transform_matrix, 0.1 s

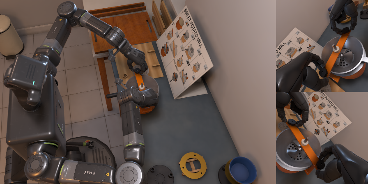R 467 27 152, 3 1 -100, 90 44 3, 30, tips 14 24 125, 24 69 125, 6 69 125, -9 40 60, -21 39 54. L 459 223 151, 3 -1 -100, -87 49 -3, 30, tips 16 -25 124, 24 -69 125, 6 -69 125, -10 -39 60, -22 -41 54. Base. Camera 306 -509 1182, 11 50 -86, 98 -20 1
right matrix: -0.439 0.898 0.027 0.467 0.899 0.439 0.007 0.027 -0.005 0.027 -1.000 0.152; gripper: 0.030; thumb: 0.014 0.024 0.125; index: 0.024 0.069 0.125; middle: 0.006 0.069 0.125; ring: -0.009 0.040 0.060; little: -0.021 0.039 0.054
left matrix: -0.488 -0.873 0.028 0.459 -0.873 0.487 -0.010 0.223 -0.005 -0.029 -1.000 0.151; gripper: 0.030; thumb: 0.016 -0.025 0.124; index: 0.024 -0.069 0.125; middle: 0.006 -0.069 0.125; ring: -0.010 -0.039 0.060; little: -0.022 -0.041 0.054
base: 0.000 0.000 0.000

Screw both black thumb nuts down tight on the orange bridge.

right matrix: -0.760 0.649 0.019 0.468 0.650 0.760 0.027 0.028 0.003 0.033 -0.999 0.152; gripper: 0.031; thumb: 0.015 0.023 0.125; middle: 0.005 0.069 0.125; ring: -0.010 0.040 0.063; little: -0.022 0.039 0.057
left matrix: -0.096 -0.995 0.032 0.460 -0.995 0.096 0.000 0.223 -0.003 -0.032 -0.999 0.151; gripper: 0.031; index: 0.024 -0.070 0.125; ring: -0.010 -0.040 0.063; little: -0.022 -0.040 0.056
